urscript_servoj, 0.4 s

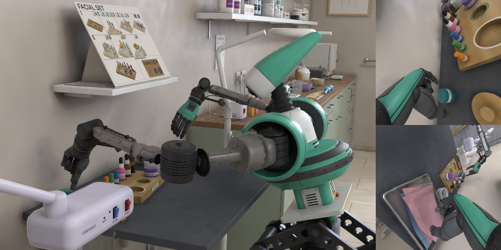R joints 101 66 -64 88 -72 81 95, 605 -322 907, 44 -11 -89, -11 98 -18, 36, tips 15 21 124, 21 72 125, 4 73 125, -12 72 122, -27 75 109. L joints 104 56 -77 76 93 -58 -44, 704 317 853, 27 21 -94, -58 81 1, 44, tips 15 -6 124, 15 -87 125, 7 -44 74, -10 -40 66, -22 -39 60. Torso joints 112. Base. Camera -240 1652 1343, 38 -91 -18, -92 -39 2
servoj([1.7564, 1.1600, -1.1230, 1.5325, -1.2543, 1.4142, 1.6528]) # right
rq_move(158) # right
set_thumb([0.015, 0.021, 0.124]) # right
set_index([0.021, 0.072, 0.125]) # right
set_middle([0.004, 0.073, 0.125]) # right
set_ring([-0.012, 0.072, 0.122]) # right
set_little([-0.027, 0.075, 0.109]) # right
servoj([1.8080, 0.9823, -1.3497, 1.3262, 1.6287, -1.0110, -0.7677]) # left
rq_move(137) # left
set_thumb([0.015, -0.006, 0.124]) # left
set_index([0.015, -0.087, 0.125]) # left
set_middle([0.007, -0.044, 0.074]) # left
set_ring([-0.010, -0.040, 0.066]) # left
set_little([-0.022, -0.039, 0.060]) # left
set_torso([0.112])
set_base([0.000, 0.000, 0.0000])

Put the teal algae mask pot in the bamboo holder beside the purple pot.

rq_move(157) # right
set_thumb([0.015, 0.020, 0.124]) # right
set_ring([-0.012, 0.073, 0.122]) # right
servoj([1.7486, 0.9388, -1.3352, 1.2167, 1.6602, -0.9665, -0.8762]) # left
set_little([-0.021, -0.039, 0.059]) # left
set_base([0.000, 0.000, -0.0001])
